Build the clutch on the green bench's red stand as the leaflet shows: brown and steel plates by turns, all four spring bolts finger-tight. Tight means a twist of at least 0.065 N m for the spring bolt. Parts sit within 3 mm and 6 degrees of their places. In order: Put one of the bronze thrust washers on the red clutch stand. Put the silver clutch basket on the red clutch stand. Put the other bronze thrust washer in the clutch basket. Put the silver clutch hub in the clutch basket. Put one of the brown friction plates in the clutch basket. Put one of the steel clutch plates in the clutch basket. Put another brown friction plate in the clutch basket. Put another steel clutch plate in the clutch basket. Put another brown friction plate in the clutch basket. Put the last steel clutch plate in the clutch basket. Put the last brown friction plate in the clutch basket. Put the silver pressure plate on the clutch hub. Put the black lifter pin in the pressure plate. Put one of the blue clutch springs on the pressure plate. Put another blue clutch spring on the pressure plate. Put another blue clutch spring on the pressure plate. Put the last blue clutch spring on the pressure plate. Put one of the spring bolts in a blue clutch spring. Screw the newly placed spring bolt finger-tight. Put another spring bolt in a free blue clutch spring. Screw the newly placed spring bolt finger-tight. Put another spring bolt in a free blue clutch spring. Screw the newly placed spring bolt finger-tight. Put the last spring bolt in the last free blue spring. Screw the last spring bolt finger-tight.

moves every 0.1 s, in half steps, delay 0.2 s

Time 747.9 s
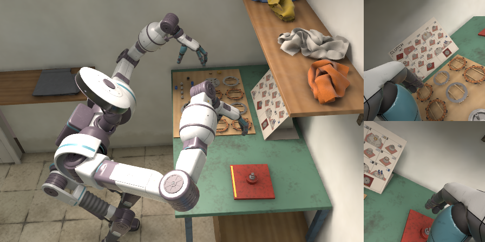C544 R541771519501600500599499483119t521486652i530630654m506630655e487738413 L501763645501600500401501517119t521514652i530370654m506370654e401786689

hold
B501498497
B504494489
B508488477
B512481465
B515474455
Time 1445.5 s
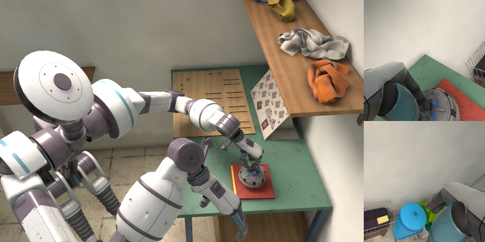C544 R520721378501600500575499434119t521486652i530630654m506630655e425723328 L565804489501600499403501523000t519455653i527431655m509445587e474784586

Lt501486497
Li500513496
Lt496498500i503502500
Lt494500500i505500500
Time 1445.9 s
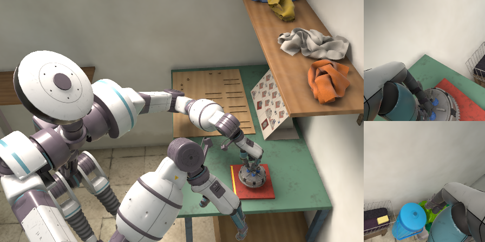C544 R520721378501600500575499434119t521486652i530630654m506630655e425723328 L564804489501600499403501523000t514451653i532433655m509445587e474784586

Lt495502500i504498500
Lt500505500i500495500
Lt507508500i494492500
Lt511508500i489492500
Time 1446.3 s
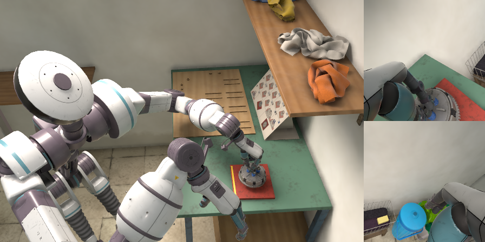C544 R520721378501600500575499434119t521486652i530630654m506630655e425723328 L564804489501600499403501523000t509451653i536434655m509445587e474784586

Lt511505499i490494500
Lt507499499i494501500
Lt504491498i498509498
Lt502487497i501513497
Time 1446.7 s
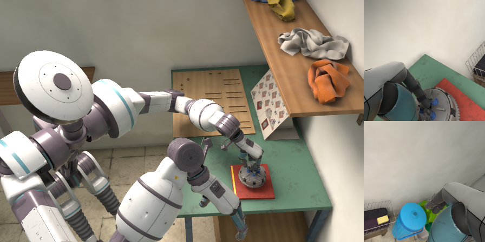C544 R520721378501600500575499434119t521486652i530630654m506630655e425723328 L564804489501600499403501523003t519459653i527426655m509445587e474784586

Lt499488498i502513497
Lt499488497
Lt499488497i503512496
Lt499488497i503512496
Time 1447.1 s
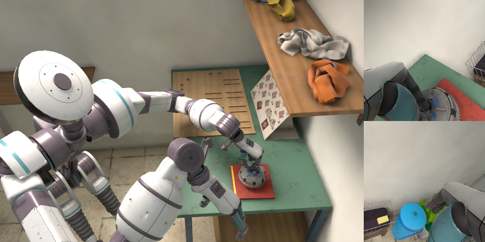C544 R520721378501600500575499434119t521486652i530630654m506630655e425723328 L565804489501600499403501523000t522456653i524430655m509445587e474784586

Lt499487497i504512496
Lt499486497
Lt500486497i503513496
Lt501486497
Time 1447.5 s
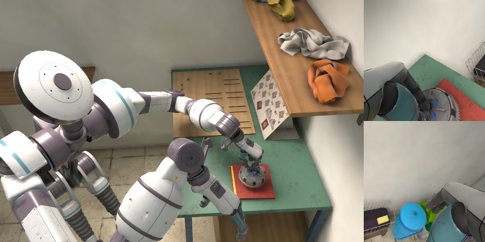C544 R520721378501600500575499434119t521486652i530630654m506630655e425723328 L565804489501600499403501523000t518455653i527431655m509445587e474784586

Li501513497
Lt496497500i502503500
Lt494499500i504501500
Lt494501499i505499499
